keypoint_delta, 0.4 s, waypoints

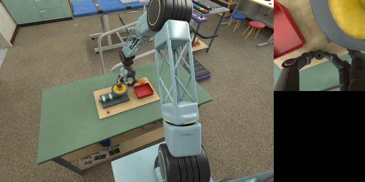R -66 797 740, -1 100 0, -99 -1 10, 27, tips 0 -26 175, 30 95 176, 0 24 178, -30 95 176. Base. Head -20 50. Camera 1629, 0 77 64, 100 0 0

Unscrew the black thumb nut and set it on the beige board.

R500504500504499500495499501t500497499i500501500m500502499r500500500 B500500501 E500500
